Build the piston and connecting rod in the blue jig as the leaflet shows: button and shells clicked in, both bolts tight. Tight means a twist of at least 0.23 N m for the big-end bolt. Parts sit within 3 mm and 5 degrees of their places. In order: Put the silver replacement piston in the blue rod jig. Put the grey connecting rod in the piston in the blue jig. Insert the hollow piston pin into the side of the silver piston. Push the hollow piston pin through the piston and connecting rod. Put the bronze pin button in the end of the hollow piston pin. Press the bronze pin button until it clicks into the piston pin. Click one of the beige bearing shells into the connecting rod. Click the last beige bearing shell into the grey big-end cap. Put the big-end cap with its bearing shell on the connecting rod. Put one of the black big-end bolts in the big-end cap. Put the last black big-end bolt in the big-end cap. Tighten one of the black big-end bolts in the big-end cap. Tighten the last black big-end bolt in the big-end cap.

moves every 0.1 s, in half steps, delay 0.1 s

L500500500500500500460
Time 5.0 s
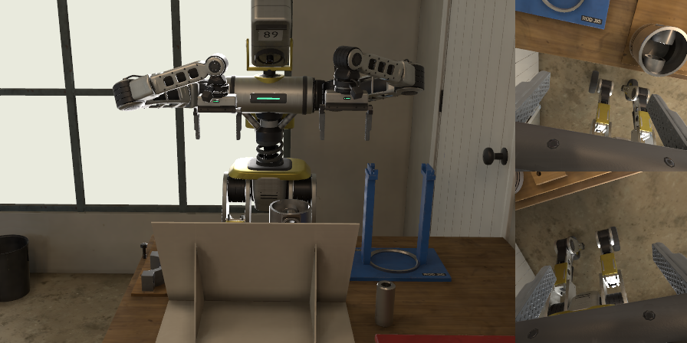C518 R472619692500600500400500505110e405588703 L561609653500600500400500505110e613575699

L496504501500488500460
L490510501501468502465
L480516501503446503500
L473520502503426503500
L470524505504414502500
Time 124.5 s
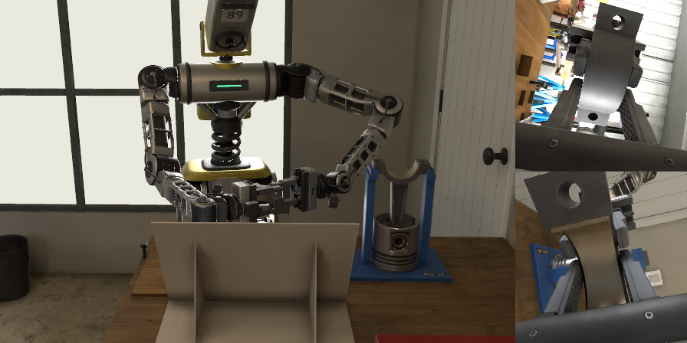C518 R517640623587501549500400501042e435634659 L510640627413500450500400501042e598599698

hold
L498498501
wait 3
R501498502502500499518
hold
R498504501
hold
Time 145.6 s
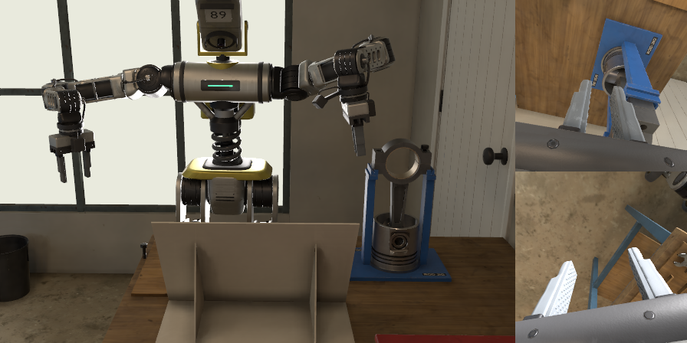C518 R375638653501600500574500567060e345591718 L560606601516599498497503600023e581554668

L391574515504476502500e456508456
L391574521503476503500e456510459
L391576524503476503500e450514458
L391574524501476504500e443516456
L389572522498476504500
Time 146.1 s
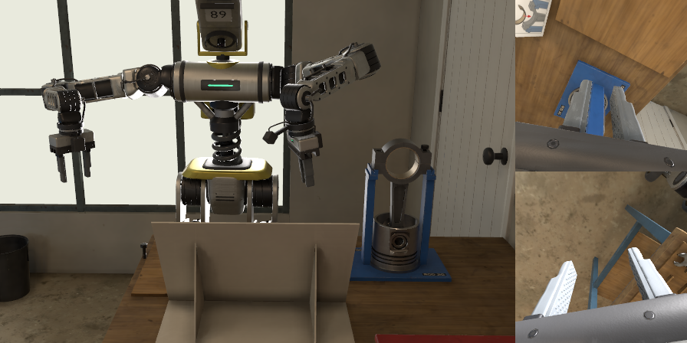C518 R375638653500600500574500567060e345591718 L530627606515599505475499597023e569557656

L389568522495478504500
L387568522495478504500
L385566521495478507500e426528467
L384564519494480508500e423528472
L384564519492480509500e418532476
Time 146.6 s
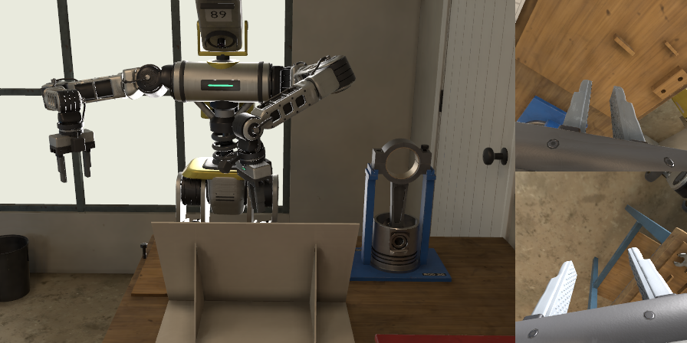C518 R375638653500600500574500567060e345591718 L499646612511599505455500589023e550564645

L384564519492480509500
L391562518492480509500
L400558519492480509500
L417550517494482508500
L435540514497484505500e444526503
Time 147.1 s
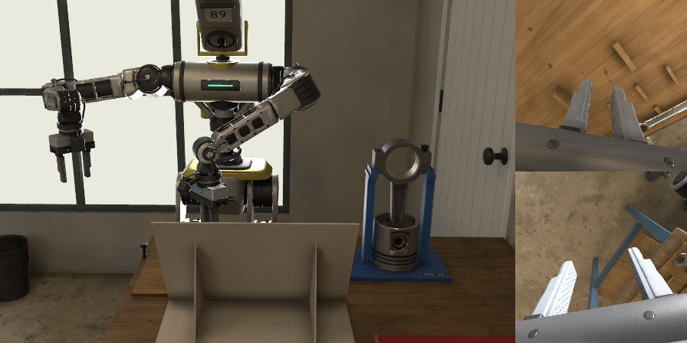C518 R375638653500600500574500567060e345591718 L469663618502600500439501579023e527575641

L457528508497488503500e459514504
L476516505497494503500e480512501
L490506501
hold
L500500500500500500500
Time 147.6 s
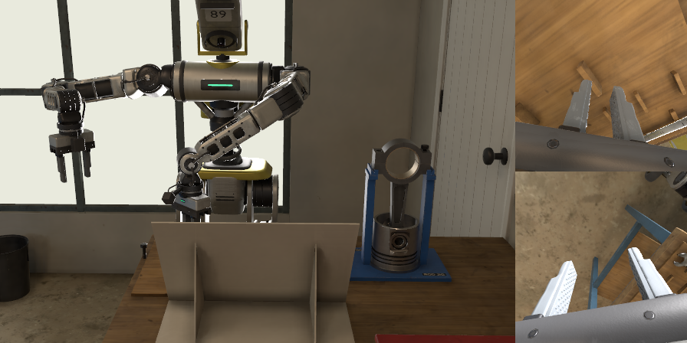C518 R375638653501600500574500567060e345591718 L458670621499600498432501573023e518580641

hold
B500500499
B500500491
B500500475
R498500501 L497500500 B500500457
L496500501 B500500444
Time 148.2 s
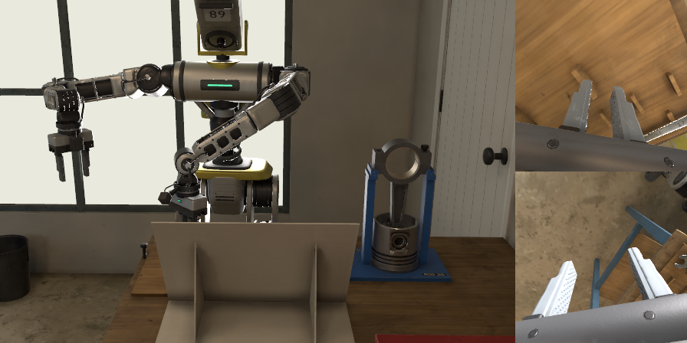C518 R372638656500600500576500565060e345591723 L454670621499600498434501575023e515580640

R498500501 B500500437
B500500437
B500500442
B500500453
B500500468
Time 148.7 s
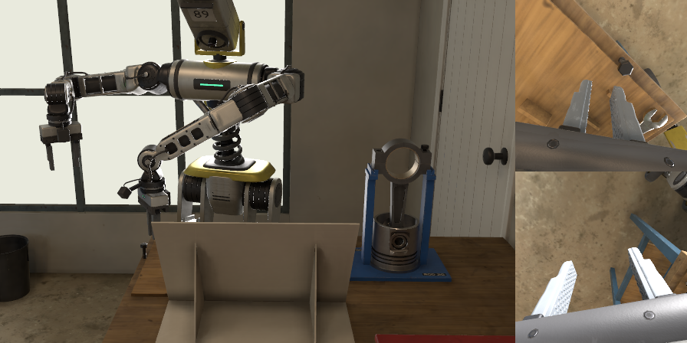C518 R358638681501600500589500546060e346590752 L430670629499600498453501588023e493581633

B500500486
R503500497 L503500497
hold
hold
R498500501
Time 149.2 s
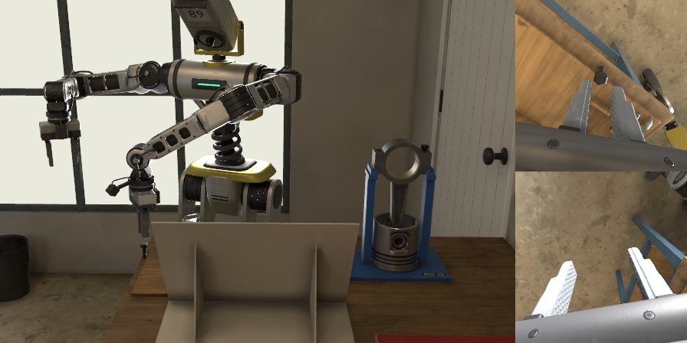C518 R355638688501600500591500541060e348591759 L424670631499600498458501591023e488581632

hold
hold
hold
L499506498502502499515
L499514498
L499526498502502499500
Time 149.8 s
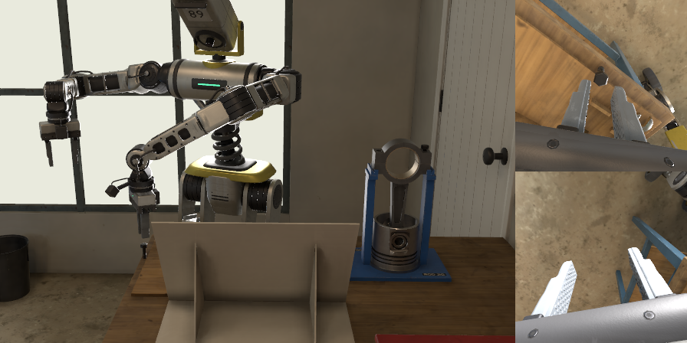C518 R355638688501600500591500541060e348591759 L424671631499600499459501591037e488581632

L497534497502502499500
L499530498
L500522500
hold
L500504500
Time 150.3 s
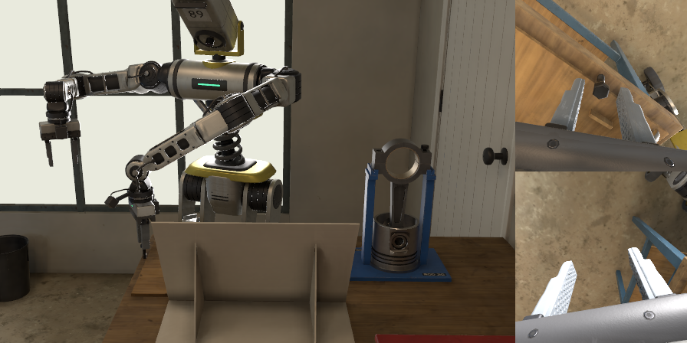C518 R355638688501600500591500541060e348591759 L424678631500600500460500591038e486587634

hold
hold
L500500500500500500462
hold
hold
hold
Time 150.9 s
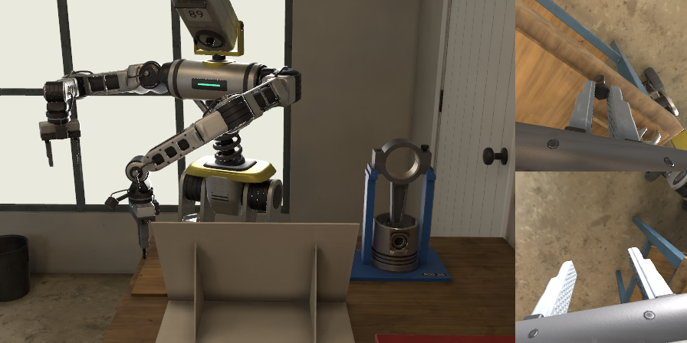C518 R355638688501600500591500541060e348591759 L424678631500600500460500591016e486587634

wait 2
L500488500
L500472500
L503446497500498500500
Re500500500 L510426494502492499500e519446489
L533418477503472497500e537436484
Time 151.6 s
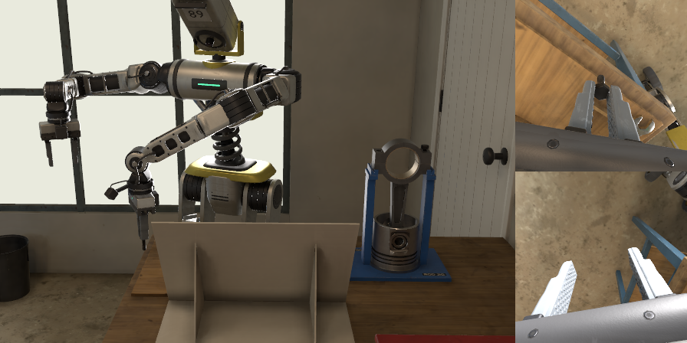C518 R355638688501600500591500541060e348591759 L424670631500600500458500591016e488583633

L555416463503450495500
L574416451505434493500
L583416446505426493500
L587418445503424495500e583442491
L589418446503424495500e582442500
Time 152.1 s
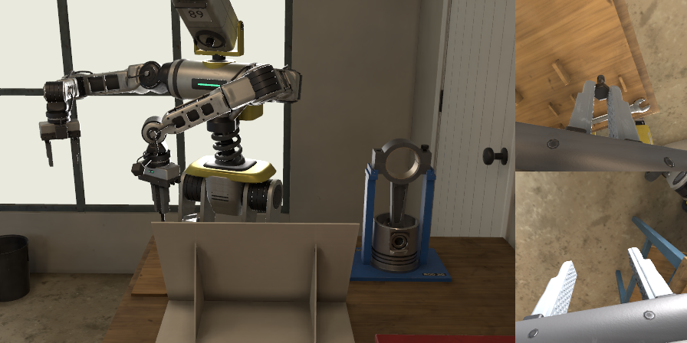C518 R355638688501600500591500541060e348591759 L442647619503600504417500556016e504567628

L590418448502424496500e582448506
L588418449500424494500e581454511
L590418451500424494500e577460515
L590418451500424497500e574460521
L590418454499424498500
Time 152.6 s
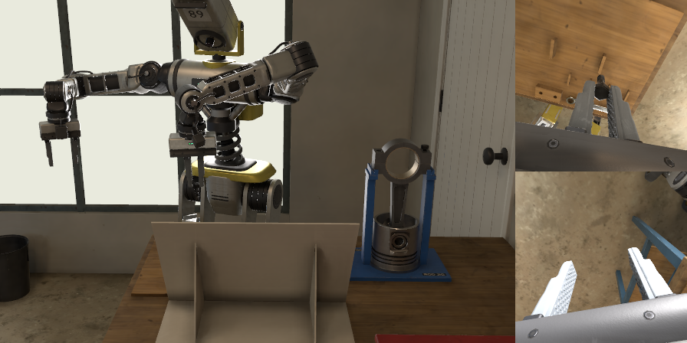C518 R355638688501600500591500541060e348591759 L469622604502600507402503480016e531551631

L590418454497424497500e571482523
L591420455497424497500e565490523
L592420457496424498500e558484527
L588422461496426498500e549486526
L582428463496432498500e541496520
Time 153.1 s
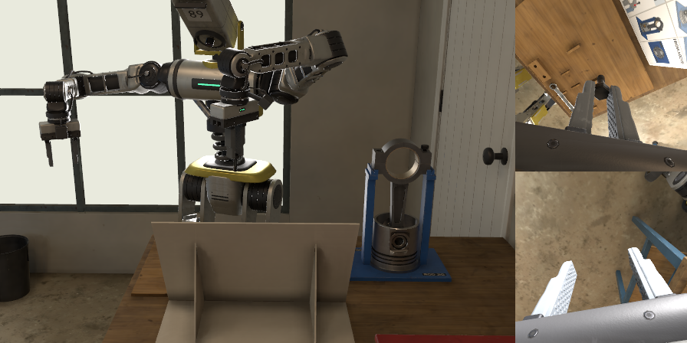C518 R355638688501600500591500541060e348591759 L491602593499600505435503424016e545547636

L569442469497444500500
L556454475497454500500
L539468484497468500500
L523478490497480500500
L510490496
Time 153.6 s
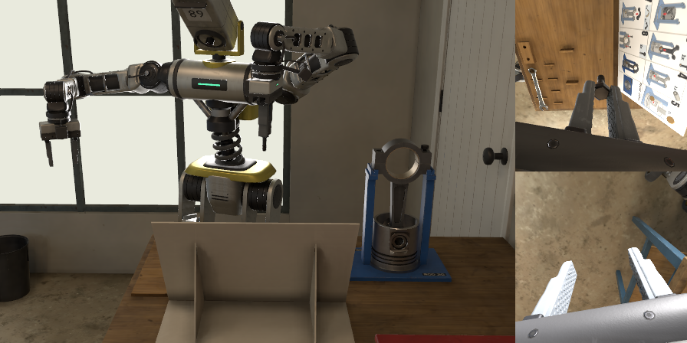C518 R355638688501600500591500541060e348591759 L507589586497600501473500404016e553545640

hold
hold
L500500500 B500500501
B500500508
B500500521
R502500499 B500500536
